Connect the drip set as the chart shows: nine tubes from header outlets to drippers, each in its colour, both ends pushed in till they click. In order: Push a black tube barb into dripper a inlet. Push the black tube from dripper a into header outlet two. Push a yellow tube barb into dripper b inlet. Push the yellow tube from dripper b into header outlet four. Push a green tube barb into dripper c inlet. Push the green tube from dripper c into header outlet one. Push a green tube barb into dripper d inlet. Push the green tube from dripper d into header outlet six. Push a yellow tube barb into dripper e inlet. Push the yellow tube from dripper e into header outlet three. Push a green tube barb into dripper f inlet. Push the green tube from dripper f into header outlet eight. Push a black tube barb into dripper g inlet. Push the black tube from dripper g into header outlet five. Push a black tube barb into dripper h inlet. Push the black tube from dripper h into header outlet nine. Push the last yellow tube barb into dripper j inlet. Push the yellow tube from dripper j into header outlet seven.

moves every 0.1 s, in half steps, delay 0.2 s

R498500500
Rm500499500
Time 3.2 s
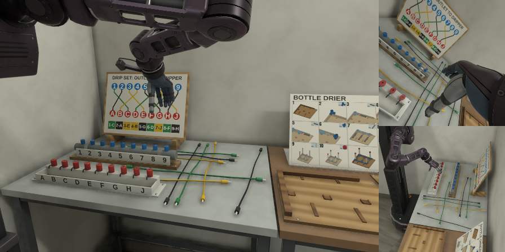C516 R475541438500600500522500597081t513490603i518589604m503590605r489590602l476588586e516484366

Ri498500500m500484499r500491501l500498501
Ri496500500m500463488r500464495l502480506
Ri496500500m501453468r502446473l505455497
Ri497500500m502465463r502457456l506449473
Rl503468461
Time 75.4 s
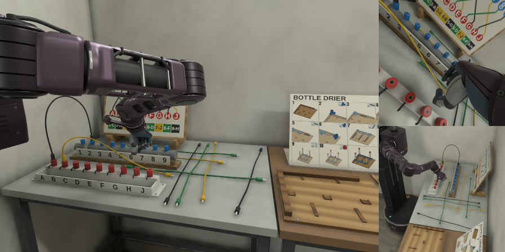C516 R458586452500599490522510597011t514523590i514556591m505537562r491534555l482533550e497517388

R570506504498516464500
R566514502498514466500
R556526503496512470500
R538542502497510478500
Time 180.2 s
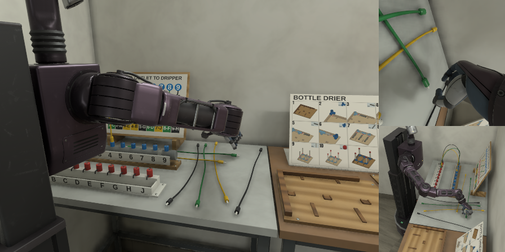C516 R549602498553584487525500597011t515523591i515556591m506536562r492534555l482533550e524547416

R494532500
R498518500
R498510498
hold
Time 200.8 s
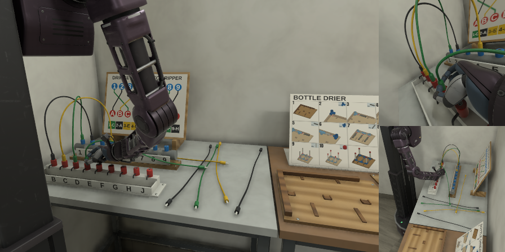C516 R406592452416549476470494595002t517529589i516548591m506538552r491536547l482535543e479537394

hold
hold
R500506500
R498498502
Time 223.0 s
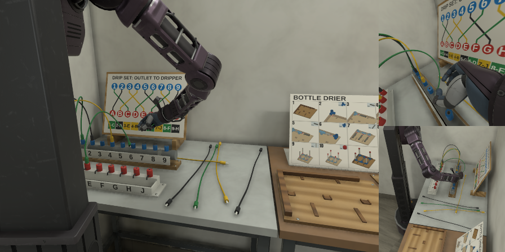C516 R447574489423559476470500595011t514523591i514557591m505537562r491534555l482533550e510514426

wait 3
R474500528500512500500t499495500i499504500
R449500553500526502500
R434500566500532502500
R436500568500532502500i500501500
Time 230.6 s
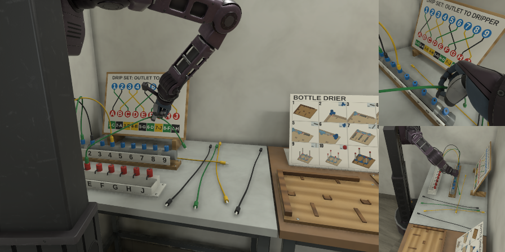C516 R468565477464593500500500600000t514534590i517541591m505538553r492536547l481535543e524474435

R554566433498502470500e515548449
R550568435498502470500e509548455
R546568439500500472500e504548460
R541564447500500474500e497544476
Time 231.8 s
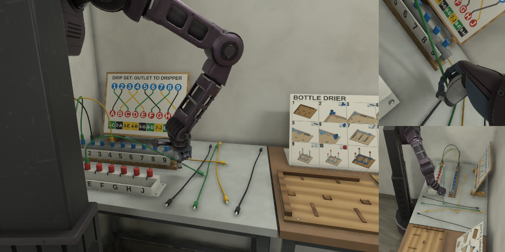C516 R492603451507600500500500600000t514534590i517541591m505538553r492536547l481535543e522500423

R500502500
hold
hold
hold
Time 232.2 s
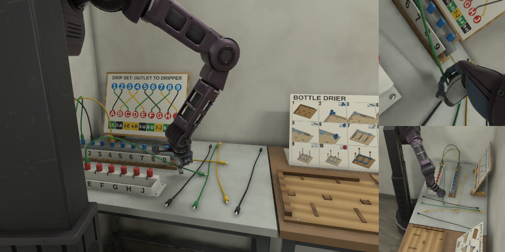C516 R492604451509600500500500600000t514534590i517541591m505538553r492536547l481535543e520501423

hold
Rt501497504i499502503m500499503r500499501l501499502
Rt499480513i496523513m500500505r500499503
Rt499470513i497538512m500499508r500499505l501498506
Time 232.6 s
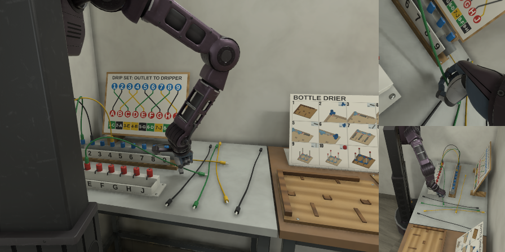C516 R492604451509600500500500600000t514532592i517542594m505537554r492535547l482535543e521501423

Rt499472508i497534507m500499507r500499505l500499504
Rt499481502m500500505
Rm500500502l500500501
Rr500500502l500500501
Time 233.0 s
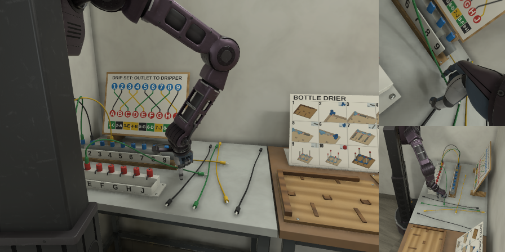C516 R492604451509600500500500600043t513503603i513579604m505536562r492534553l482533548e521501423

Rt500498500l500500501
Rr500500502l500500501
Rl500500501
R498496498
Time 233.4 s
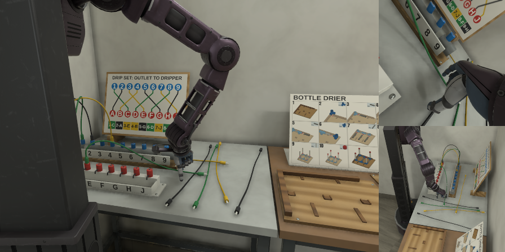C516 R492604451509600500500500600048t513498604i513580604m505537562r492534555l482533549e521501423

R498480498
R498460498
R499444484
R498436464
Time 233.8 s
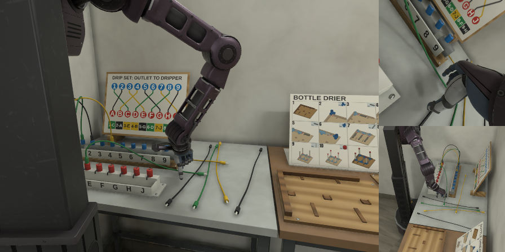C516 R492600451509600500500500600048t513498604i513580604m505536562r492534555l482533550e523498423

R497432456
R498432462
R497454478
R497482490
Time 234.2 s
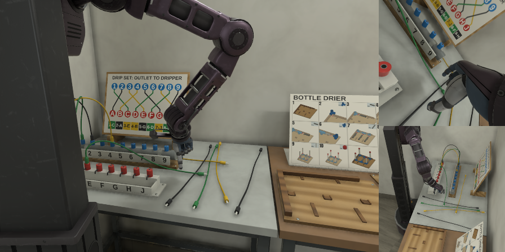C516 R492585443509600500500500600048t513498604i513580604m505536562r492534555l482533550e529489415

hold
R498500500
R500498502500502498500t500501499i500498498
R521484515500504492500t500507494i500488487
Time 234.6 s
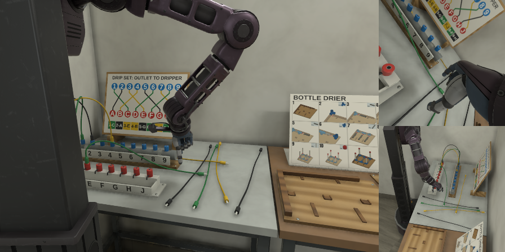C516 R492584442509600500500500600048t513498604i513580604m505536562r492534555l482533550e530487414

R544470529499506484500t500512487
R548468531499506482500t500511488i500491490
R538474524499506486500t500509492i501491497
R529478520499504488500t501510498i502489500
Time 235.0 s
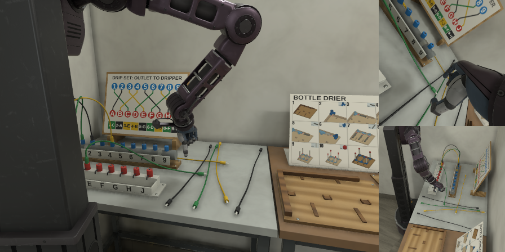C516 R500580447517598499504501600030t513509593i513567592m505536562r492534555l482533550e532483412

R525480518499504488500t500505500i500499500e501478518
R521486515499504490500t500505499i500498499m500500498r500500499l501500499e498478530
Rt501506500i500497500m500501500r500500501l501500500e499484520
R502498502t500497500i501496500m500501500r499500500
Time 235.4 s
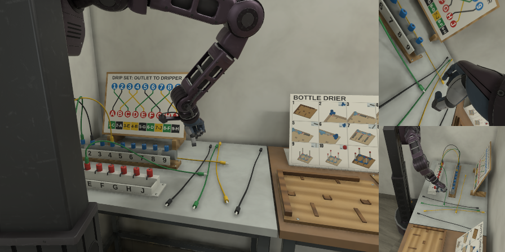C516 R506575451525597498507501600018t513518590i514560591m505537561r492534555l482533549e532479415

Rt500499500i500497500m500500501r500500501
Rt500502500i500499500
Rt501504500 B497505500
Rt501502500 B490515502
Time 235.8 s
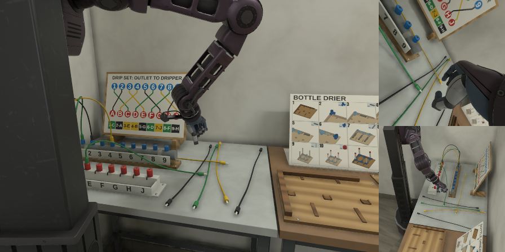C516 R506575451525597497507501600015t514520591i514557591m505537562r492534556l482533550e532478415

R494498498t500502499i500496499m500500499r500500499 B483527503
Rt500501500i500500501m500500501r499500500 B479533503
Rt500502499i500498499m500500499r500500499 B481530502
Rt500501500i500501500m500500501r500500501 B489518502
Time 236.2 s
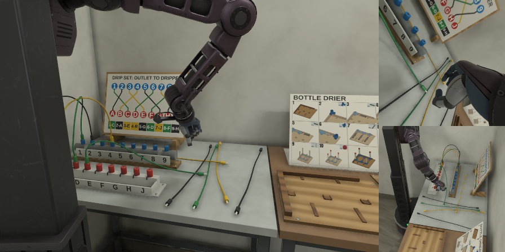C516 R497575446525597497507501600011t514522590i515555591m505537562r492534555l482533550e522478410

Ri500501500r501500500
Rt500499501r500500501
Rr499500500
hold
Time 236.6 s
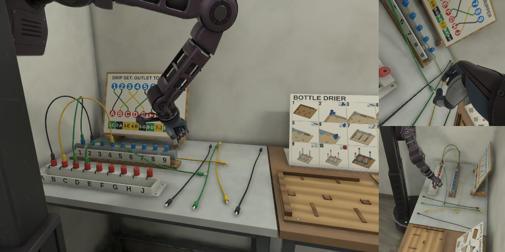C516 R492575443526597498506501600011t514523590i514556591m505537563r492534556l482533550e518478408

hold
hold
Rr501500500
hold
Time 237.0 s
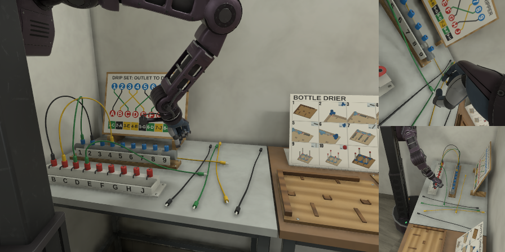C516 R491575443526597498506501600012t514522591i514556591m505537563r491534556l482533550e518478408

hold
hold
R496500500
R496510500e500512500
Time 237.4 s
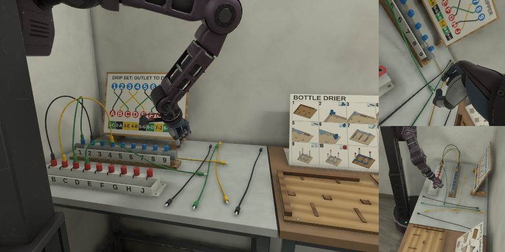C516 R492575443525597498506501600012t514522591i514556592m505537563r492534556l482533550e518478408

R498528500e500528498
R500544500e498542502
R500550500e496546506
R498546500e498544504
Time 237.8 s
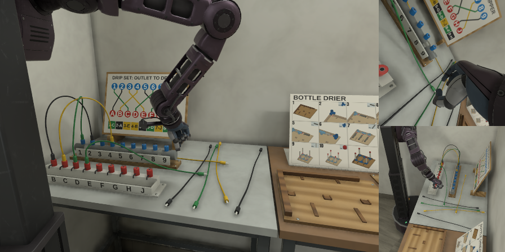C516 R492581443525597498506501600012t514522591i514556592m505537563r492534556l482533550e518483408

R496540500e500540500
R496536500e502538498
R498540500e502540498
R500536500e504538492
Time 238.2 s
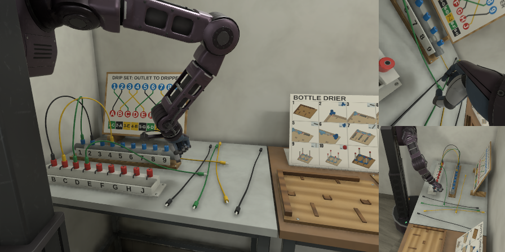C516 R492591443525597498506501600012t514522591i514556592m505537563r492534556l482533550e517492409

R500522500e505526488
hold
hold
hold
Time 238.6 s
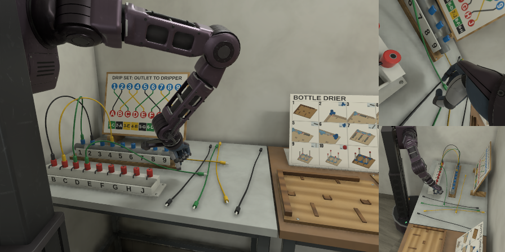C516 R492595443525597498506501600012t514522591i514556592m505537563r492534556l482533550e518498407

hold
hold
R496498504502500500500
R495492520510502505500
R495482548523504515500
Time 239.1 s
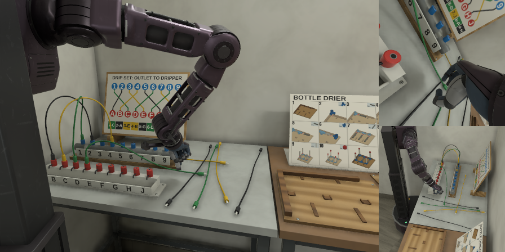C516 R492595443525597498506501600012t514522591i514556592m505537563r492534556l482533550e518498408

R495464580537504522500
R492444605550502529500
R493424615556498537500
R499408614556492539500e506492474
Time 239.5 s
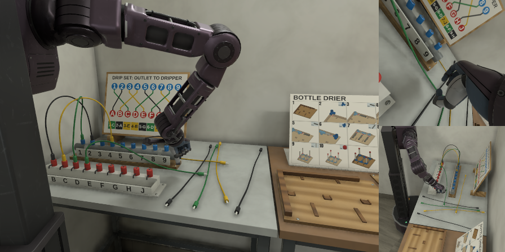C516 R491590456514598516510482598012t514522591i514556592m505537563r492534556l483533550e518497406

R506398604552486537500e508490467
R513396585544482531500
R518402567534480526500
R521416551523482517500
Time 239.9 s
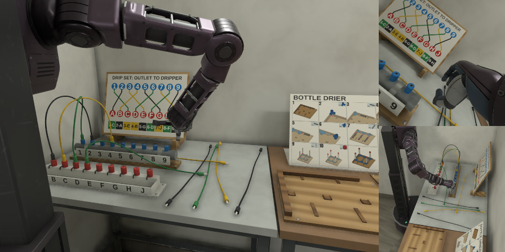C516 R491568481484583554512447584012t514522591i514556592m505537563r492534556l483533550e520495401

R524432537515486511500
R524450525508490506500
R517466513
R508482506
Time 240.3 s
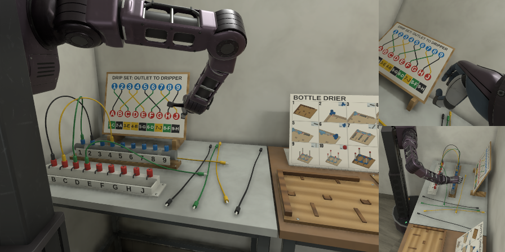C516 R495554489471574561509439579012t514522591i514556592m505537563r492534556l483533550e521491398

hold
hold
R496500500
hold
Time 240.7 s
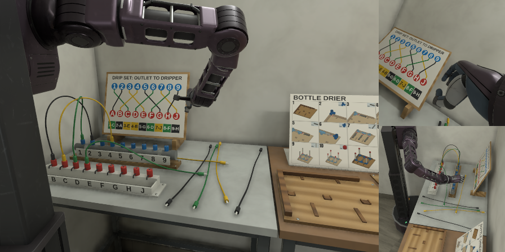C516 R497551491470574561508438578012t514522591i514556592m505537563r492534556l483533550e521490397

R494502498498498500500
R486510495494494500500
R471526484486488501500
R454548471474480500500
R445568453462472496500
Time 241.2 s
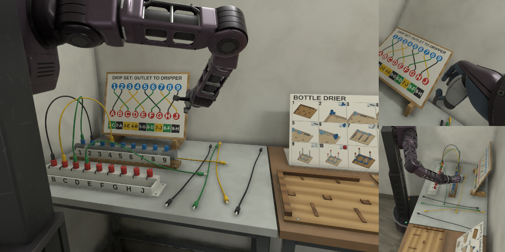C516 R493555488466577554504444583012t514522591i514556592m505537563r492534556l483533550e521491398

R444584437449470491500
R451596421441472484500
R468602408436478472500
R494600404438486462500
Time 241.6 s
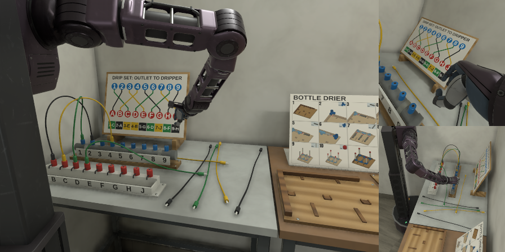C516 R484571476465591521485473595012t514522591i514556592m505537563r492534556l483533550e520492400

R518592407443494449500
R543574423456504441500
R563554442470512436500
R572532466488518433500
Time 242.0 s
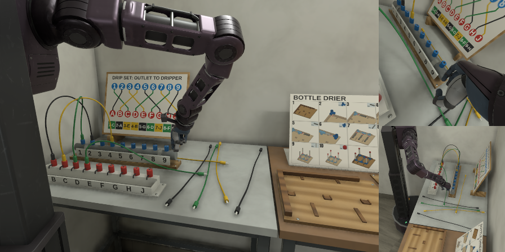C516 R490592454502598478482522596012t514522591i514556592m505537563r492534556l483533550e520496401

R573510486504522436500
R564492502516522441500
R553478513523520451500
R539472518528518460500
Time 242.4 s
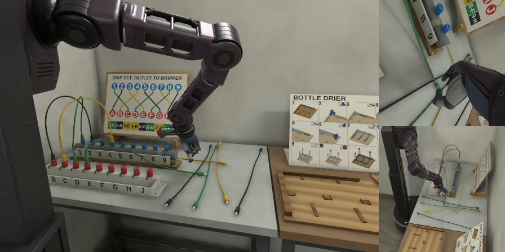C516 R506593452539590479507520598012t514522591i514556592m505537563r492534556l483533550e519499402

R527472516526514470500
R517478511521508479500e498514494
R508488506511504487500e500510492
Re500504498
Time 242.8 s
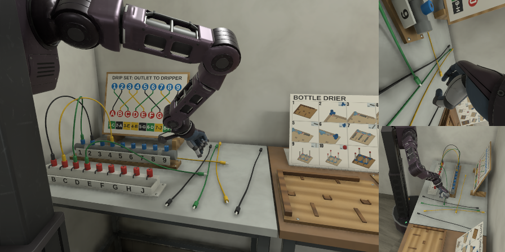C516 R512588455554583489518501598012t514522591i514556592m505537563r492534556l483533550e518502403

R498498502
R498498500500500500500
R498498500
R498510500
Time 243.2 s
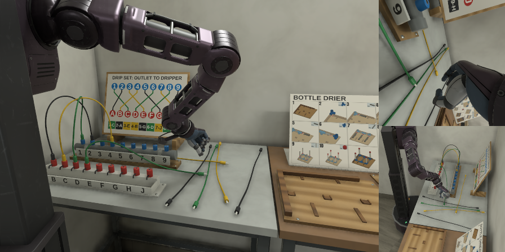C516 R513587455555583490518500598012t514522591i514556592m505537563r492534556l483533550e518502402

R498542500
R498562500
R496550500
R496526500502500500500
R496512498
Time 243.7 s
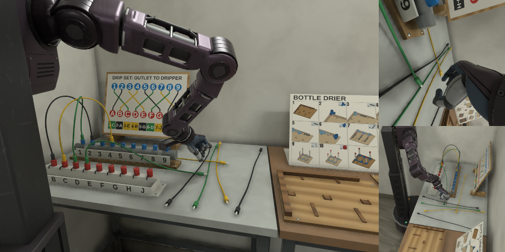C516 R513596455555583489518500598012t514522591i514556592m505537563r492534556l483533550e516509405

R500506498
hold
R498500500
hold
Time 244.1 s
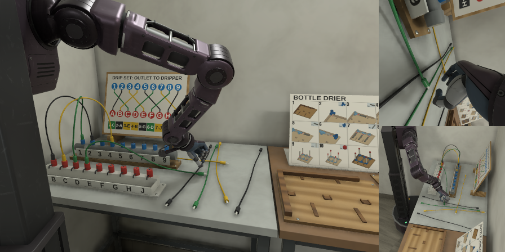C516 R513599455555583490518499598012t514522591i514556592m505537563r492534556l483533550e515510405

hold
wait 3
R492526500
R486552501498498498500
R488552501
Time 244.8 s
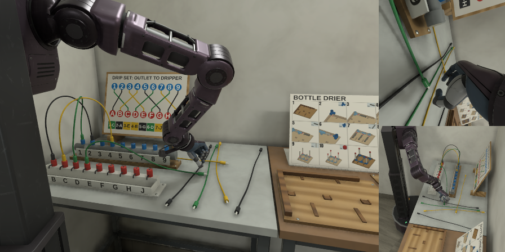C516 R512602455555583490518500598012t514522591i514556592m505537563r492534556l483533550e515511406

R494532500
R498518498
R498510498
hold
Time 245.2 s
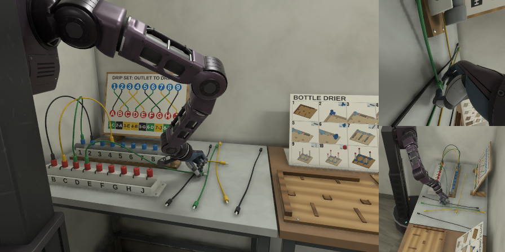C516 R511609455555583490518500598012t514522591i514556592m505537563r492534556l483533550e511517408

R498500500500498500500
hold
hold
Rt501505500i501495500
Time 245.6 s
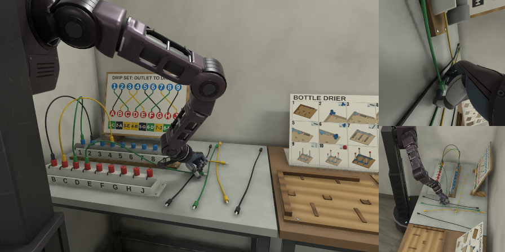C516 R511609455555583490517500599012t514522591i514556591m505537563r492534556l483533550e511518408

hold
hold
Ri500495500
hold
Rt500502500i500495500
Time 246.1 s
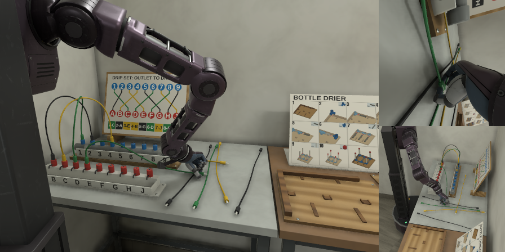C516 R511609455555583490517500599005t515527591i515551591m505537563r492534556l483533550e511518408

Rt500500499i500498499m500500499
R500502500t500506496i501494496m500500497r500500498l500500499
Rt501511494i502490493l500500498
Rt501507496i501493496m500500497r500500497
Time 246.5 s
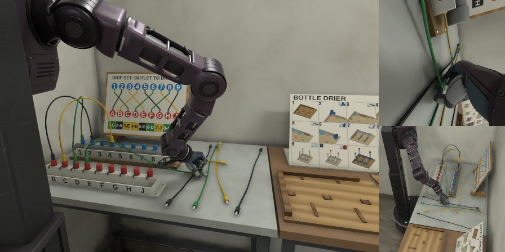C516 R511609455555583490517500599004t514527590i515549592m505537562r492534556l483533550e511518408

Rt501508497i501492496m500500497l500500498
Rt501503499i501496498r500500498l500500498
Ri501496499m500500497r500500498
Rt501504498i501495498r499500498l501501498
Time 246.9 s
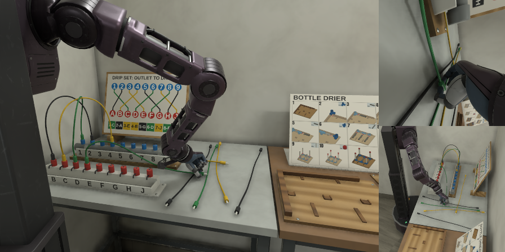C516 R511609455555583490517500599003t515528589i515549591m505537558r492534552l482533547e511518408

Rt501506497i501494497m500500497r499500498
R498496500t501508497i502492496r500500498l500500498
R494480502500500504500t501509496i502491495m500500498r500500498l500500498
R488460505500498508500t500508497i501492496m500501498r500501498
